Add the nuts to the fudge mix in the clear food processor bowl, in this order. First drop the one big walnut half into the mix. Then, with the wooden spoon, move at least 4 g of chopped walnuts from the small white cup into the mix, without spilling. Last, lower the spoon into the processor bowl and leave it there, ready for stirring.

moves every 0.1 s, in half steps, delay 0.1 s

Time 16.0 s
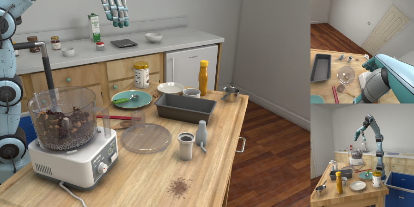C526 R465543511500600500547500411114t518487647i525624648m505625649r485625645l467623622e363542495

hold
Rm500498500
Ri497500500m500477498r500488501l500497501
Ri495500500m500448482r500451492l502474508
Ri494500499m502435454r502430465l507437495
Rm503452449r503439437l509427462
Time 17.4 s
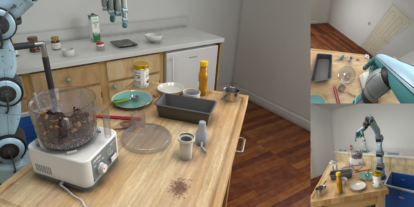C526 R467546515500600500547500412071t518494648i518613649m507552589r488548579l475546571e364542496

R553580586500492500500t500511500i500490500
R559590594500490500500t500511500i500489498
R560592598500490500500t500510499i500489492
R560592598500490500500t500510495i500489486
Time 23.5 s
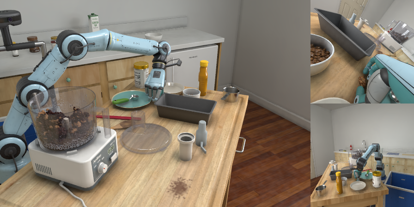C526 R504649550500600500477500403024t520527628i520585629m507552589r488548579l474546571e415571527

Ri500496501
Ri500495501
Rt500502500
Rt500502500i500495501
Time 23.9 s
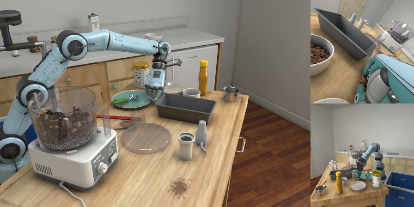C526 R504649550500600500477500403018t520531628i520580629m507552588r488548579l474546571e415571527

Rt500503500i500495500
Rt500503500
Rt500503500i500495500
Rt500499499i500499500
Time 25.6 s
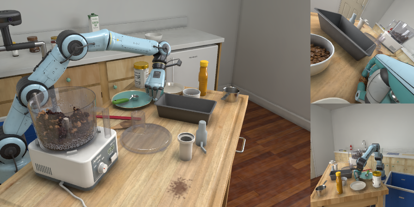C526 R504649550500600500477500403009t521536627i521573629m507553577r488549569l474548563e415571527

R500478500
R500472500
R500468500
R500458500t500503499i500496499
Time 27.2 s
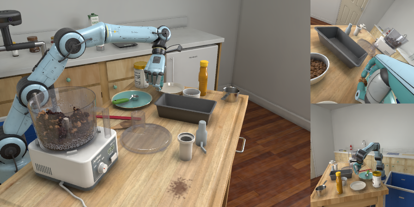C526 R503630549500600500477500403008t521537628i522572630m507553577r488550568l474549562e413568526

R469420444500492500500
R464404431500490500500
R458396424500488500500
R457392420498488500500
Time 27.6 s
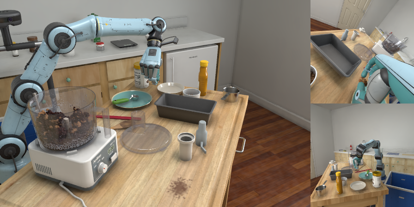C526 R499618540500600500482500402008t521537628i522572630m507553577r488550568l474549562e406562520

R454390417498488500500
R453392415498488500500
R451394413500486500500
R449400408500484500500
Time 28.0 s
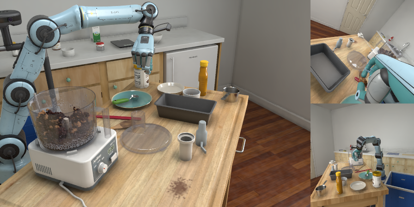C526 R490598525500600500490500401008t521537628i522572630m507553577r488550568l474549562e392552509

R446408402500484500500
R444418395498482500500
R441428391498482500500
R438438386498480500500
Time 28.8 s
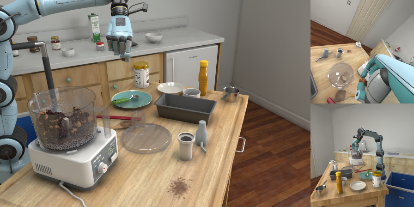C526 R472577493500600501510501401008t521537628i522572630m507553577r488550568l474549562e365542493

R431482375498476499500
R430488373498476499500
R430492373498476500500
R430492373498476500500
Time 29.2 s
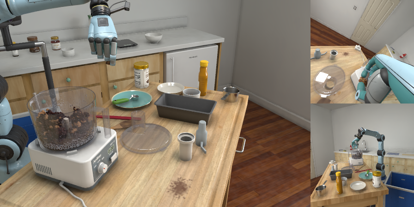C526 R459574470500600501525501403008t521537628i522572630m507553577r488550568l474549562e342540487

R430494373498476499500
R430496373498476499500
R433500375498478499500
R438518386498480499500
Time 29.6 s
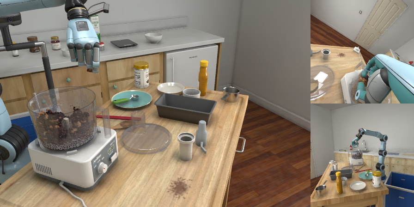C526 R448574450500600501538501408008t521537628i522572630m507553577r488550568l474549562e328542489

R445538400498482499500
R461564427498486500500
R476580455
R488590476
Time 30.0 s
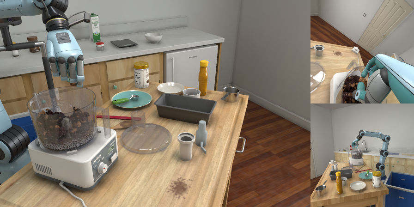C526 R441580438500600500546501411008t521537628i522572630m507553577r488550568l474549562e322543494

R496592491
R499580496500500498500
R500564500
R500540500
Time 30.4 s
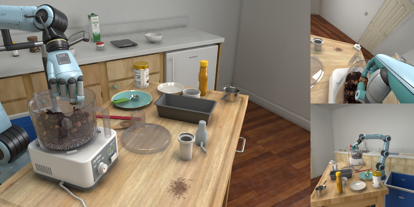C526 R440595436500600500546500411008t521537628i522572630m507553577r488550568l474549562e320544496

hold
hold
Rt500503499i500496497
hold
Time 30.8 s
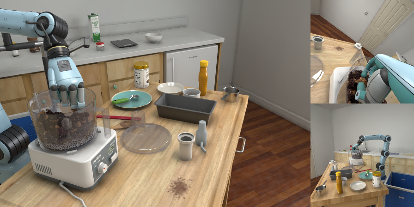C526 R440597436500600500546500411008t521537628i522572630m507553577r488550568l474549562e319544496

hold
Rt500502499i500498499
Rt500501500i500500501
Rt500500499i500501501
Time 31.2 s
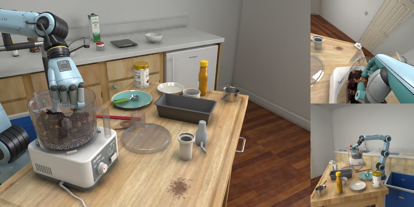C526 R440598436500600500546500411009t521536628i521572629m507553577r488550568l474549562e319544496

Rt500499500i500502501
Rt500498500i500502500
Rt500497500i500504500m500499502r500499502l500499502
Rt499494501i499507500m500499506r500497504l501498503
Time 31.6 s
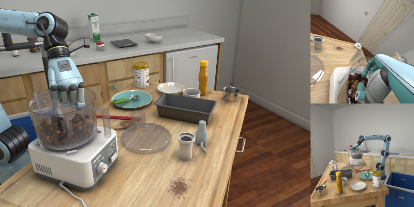C526 R440598436500600500546500411011t521535628i521574630m507553577r488550568l474549562e319544496

Ri499507500m500500507r500497505l501497504
Rt499497500m500500507r500497504l501498504
Rm500500505r500500502
Rm500499504r500500502l500500502
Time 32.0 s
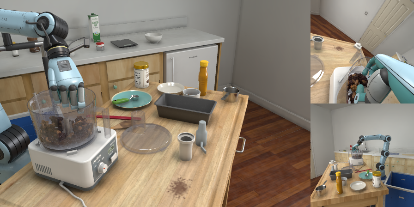C526 R440597436500600500546500411019t520530628i520581630m507552586r488547574l475546567e319544496

Rr500500502l500500502
Rr500500503
Rl501500502
hold
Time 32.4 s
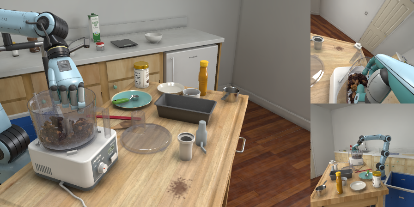C526 R440597436500600500546500411018t520530628i520581630m507551588r488547577l474546569e319544496

Rr500501502l500501501
Rl500501501
hold
hold
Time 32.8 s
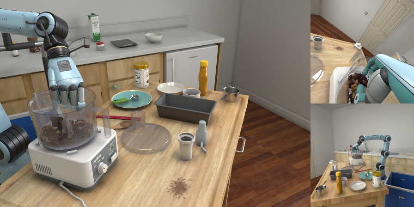C526 R440597436500600500546500411018t520530628i520581630m507551588r489548579l475546571e319544496

hold
R500476500t500502500i500498500
R500448500i500498499r500500499
R501410504t500504499i500496499m500500497r500500497l500500497
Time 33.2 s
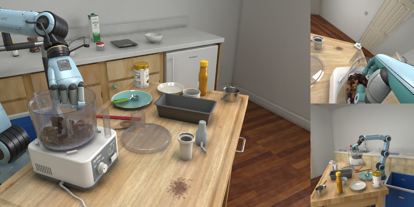C526 R440596436500600500546500411017t520531628i520581630m507551588r489548579l475547571e319544496

R501388512t500500499i500499500m500501500r499500500l501500500
R508398546t500501499i500498499r499500500l501500500
R513428581t500499500i500501500r500500502l500500502
R517476613i500499499m500500501
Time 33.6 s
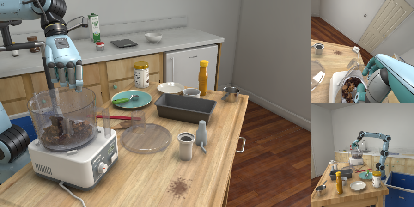C526 R441579441500600500546500411015t520533627i521578629m507552588r488548578l475547570e320544494

R518514627500498500500t500500501i500500501
R518544636
R518560636
R519576629
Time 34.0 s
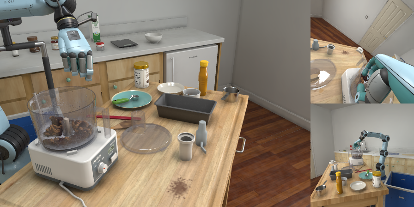C526 R444583462500600499547499412015t520533628i521579630m507552588r488548579l474547571e319544487

R516592618
R515610599502498501500
R510624580
R508638554
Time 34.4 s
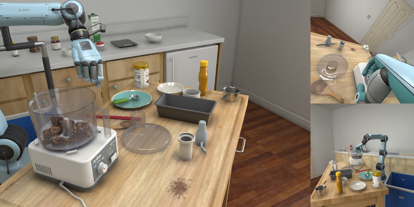C526 R447596477500600499547499412015t520533628i521579630m507552588r488548579l474547571e321544483

R504646532
R502648514
R500640506
R498614500
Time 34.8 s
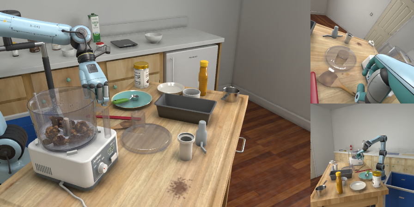C526 R448622483500600500547500412015t520533628i521579630m507552588r488548579l474547571e326544482

R498584500
R498550500
R498528500
hold
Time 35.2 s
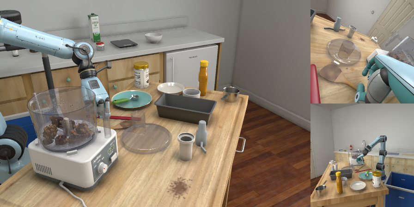C526 R448633483500600500547500412015t520533628i521579630m507552588r488548579l474547571e329544483

hold
hold
hold
hold
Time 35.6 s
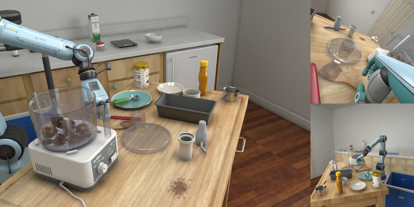C526 R448633483500600500548500412015t520533628i521579630m507552588r488548579l474547571e329544483

R500514502
R499528502
R497546503
R497556503
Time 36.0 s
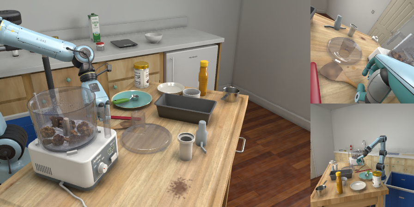C526 R448636483500600500547500412015t520533628i521579630m507552588r488548579l474547571e329544483

R497562503
R499560502
R499550502
R500538502
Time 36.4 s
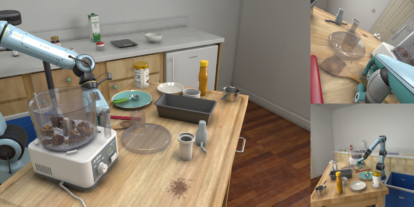C526 R447645484500600500548500412015t520533628i521579630m507552588r488548579l474547571e332544484

R500524500
R500512500
hold
hold
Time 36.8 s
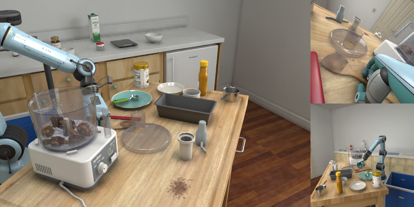C526 R447649484500600500547500412015t520533628i521578629m507552588r488548579l474547571e334544484

hold
Ri499501501
hold
hold
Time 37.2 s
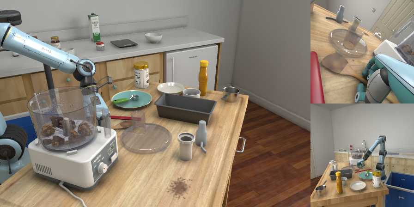C526 R447649484500600500547500412015t520533628i521578629m507552588r488548579l474547571e334544484

Rt500504500i500497501
Rt500505500i500496501
hold
Ri500495500
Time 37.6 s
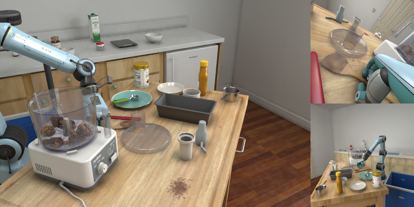C526 R447649484500600500548500412010t520536628i521576629m507552588r488548579l474547571e334544484

Ri500495500
Rt500501500
Rt500502500i500496501
Rt500503500i500496501
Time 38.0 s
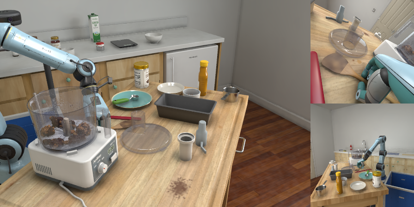C526 R447649484500600500548500412006t520538628i521572629m507552588r488548579l474547571e334544484

Ri500496501
Rt500504500i500496501
Rt500499500i500500501
Rt500501499i500498499r500500499l501500499
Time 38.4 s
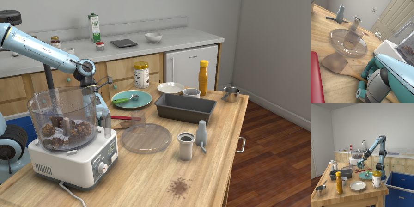C526 R447649484500600500548500412001t520541629i522568630m507552588r488548579l474547571e334544484

Rt501504498i501496498m500500497r500500497l501500497
Rt501506497i501495497m500500496r500500496
Rl501500497
Rt501506497i501495498m500500496r500500497l501501497
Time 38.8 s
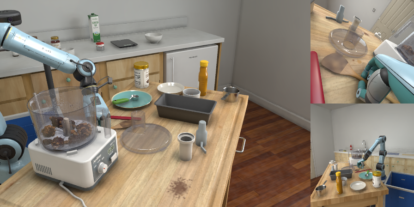C526 R447649484500600500547500412000t521541627i522567628m507552584r488548575l475547568e334544484

Rt501506498m500500496r500500497l501501497
Rr500500497l500500497
Rm500500496r500500497l500500497
Rm500500496r500501497
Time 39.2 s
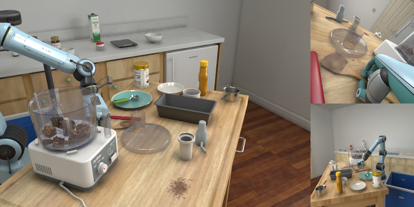C526 R447649484500600500547500412000t521542627i522567629m507552581r489548572l475547565e334544484

Rr500501497l500501497
R500500500m500501497r499501497
R500494500
R500488500m500501498r499501498l500501499
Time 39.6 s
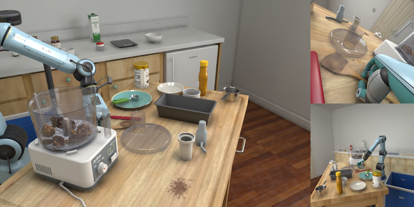C526 R447649484500600500547500412000t521542628i522567629m508553576r488549568l475548562e334544484

R500482500
R500476500
R500472500i501494498r500502499l500501499
R500464500
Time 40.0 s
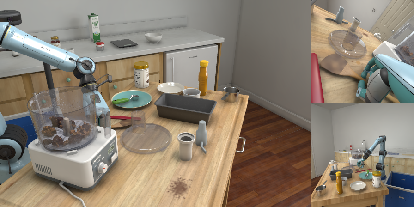C526 R447646484500600500548500412000t521542628i522567629m508553575r488549567l474549561e333544484

R500454500
R500444500
R500434500
R498436500
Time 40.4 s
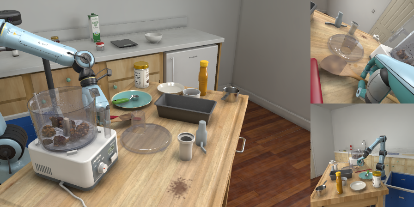C526 R447639484500600500547500412000t521542628i523567630m508553575r488551567l474550560e331544483

R500450500
R500470500
hold
hold
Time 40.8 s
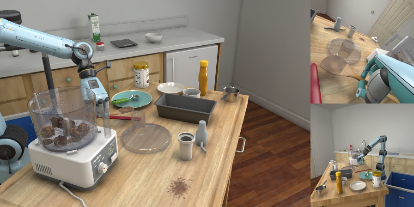C526 R447631484500600500548500412000t521542628i523567630m508553575r488551567l474550560e328544482

hold
hold
hold
hold
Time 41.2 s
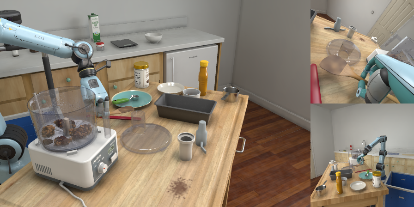C526 R447631484500600500547500412000t521542628i523567630m508553575r488551567l474550560e328544482

hold
hold
hold
hold
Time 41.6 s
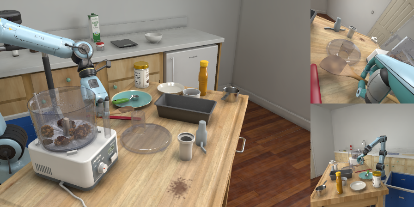C526 R447631484500600500548500412000t521542628i523567630m508553575r488551567l474550560e328544482

hold
hold
hold
hold
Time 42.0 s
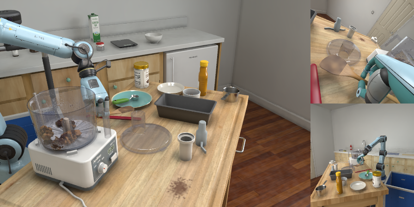C526 R447631484500600500548500412000t521542628i523567630m508553575r488551567l474550560e328544482

hold
hold
Ri501494496
hold
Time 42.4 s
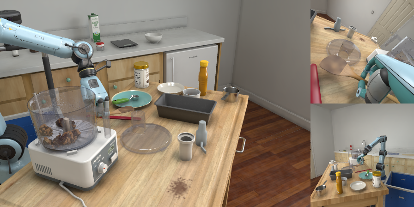C526 R447631484500600500548500412000t521542628i523567630m508553575r488551567l474550560e328544482

hold
hold
hold
hold
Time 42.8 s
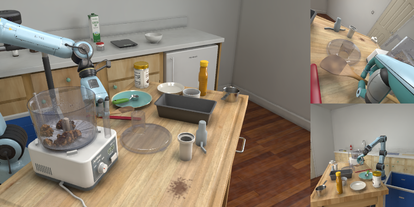C526 R447631484500600500548500412000t521542628i523567629m508553575r488551567l474550560e328544482

hold
hold
hold
hold
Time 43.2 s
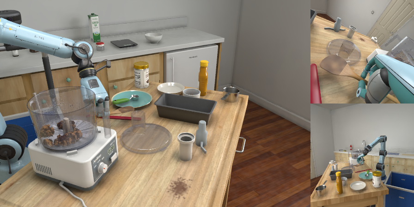C526 R447631484500600500548500412000t521542628i523567629m508553575r488551567l474550560e328544482

hold
hold
hold
hold
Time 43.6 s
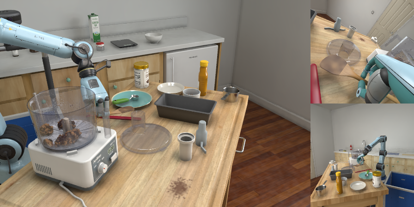C526 R447631484500600500548500412000t521542628i523567629m508553575r488551567l474550560e328544482

hold
hold
hold
hold
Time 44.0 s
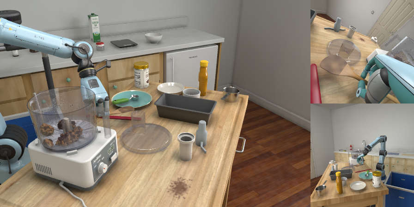C526 R447631484500600500548500412000t521542628i523567629m508553575r488551567l474550560e328544482

hold
hold
hold
hold
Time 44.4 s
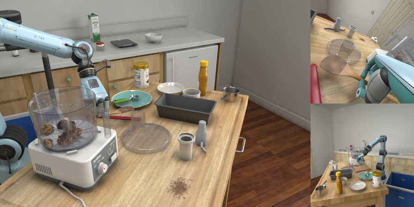C526 R447631484500600500548500412000t521542628i523567629m508553575r488551567l474550560e328544482

hold
hold
hold
hold
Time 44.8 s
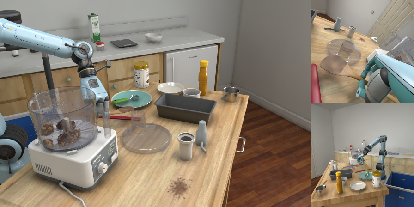C526 R447631484500600500548500412000t521542628i523567629m508553575r488551567l474550560e328544482

hold
hold
R502496501
R514482507499498504500t502510496i502489494m500500501r500500501l501499501
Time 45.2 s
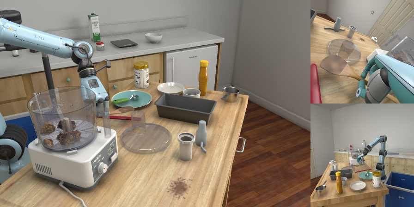C526 R447631484500600500547500412000t521542628i523567629m508553575r488551567l474550560e328544482

R533464514500496508500t503516493i503484490
R555440523501490512500t503518491i503482488
R574424531500486516500t502518491r500501499l500501500
R593416534497480519500t502518491m500500499
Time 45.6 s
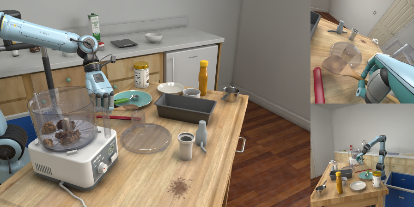C526 R453625486495600500550502414000t521543628i522566629m508553576r488551568l474549561e332543483

R605418537493474520500
R610432536488466519500
R612446533486462516500
R607460530483458515500
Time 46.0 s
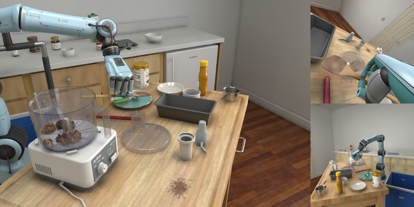C526 R469612491484599495562505422000t521543628i522566629m508553575r488552567l474550561e348542488

R604470527482456511500
R600476526480456511500
R599480524480456509500
R597482525480456509500
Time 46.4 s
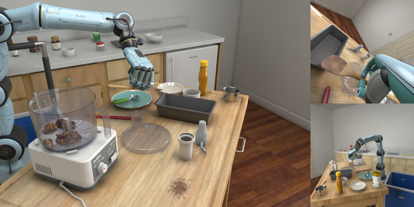C526 R485607494480596480578504438000t521543628i522566629m508553575r488552567l474550561e364543492

R597482523482456509500
R595482523482456509500
R595482525481456507500
R594484528479456505500
